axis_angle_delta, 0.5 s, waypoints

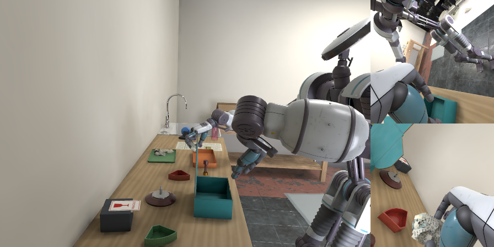R 719 -300 159, 45 -3 -89, 75 56 35, 29, tips 24 24 134, 25 91 135, 9 56 80. L 604 400 281, 31 -35 -88, 74 67 -1, 24, tips 21 -27 153, 22 -89 155, 9 -54 93. Base. Camera 829 1202 598, -5 -98 -20, -100 4 3

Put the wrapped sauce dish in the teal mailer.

right position: -8.7 17.1 0.6; rotation: -0.26 -0.07 0.96 12.7; gripper: 1.4; thumb: 0.1 1.1 -0.4; index: 0.1 -1.0 -0.3; middle: 0.0 0.0 0.0
left position: 0.0 0.0 0.0; gripper: 2.4; thumb: 0.0 0.0 0.0; index: 0.0 0.0 0.0; middle: 0.0 0.0 -0.1
base: 0.0 0.0 0.0
